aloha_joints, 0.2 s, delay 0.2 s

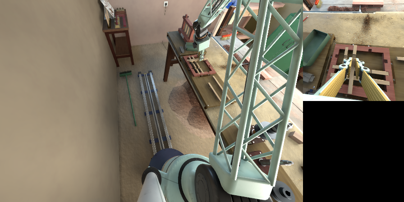R joints -10 50 87 139 -34 -75, 1000 43 68, 31 -32 -90, -87 -48 -13, 13. Torso joints 162. Base. Camera 45 230 688, 49 16 -86, 31 -95 0
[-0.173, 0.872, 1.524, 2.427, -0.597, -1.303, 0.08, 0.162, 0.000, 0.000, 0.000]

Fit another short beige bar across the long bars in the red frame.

[-0.170, 0.882, 1.534, 2.408, -0.566, -1.273, 0.00, 0.162, 0.000, 0.000, 0.000]
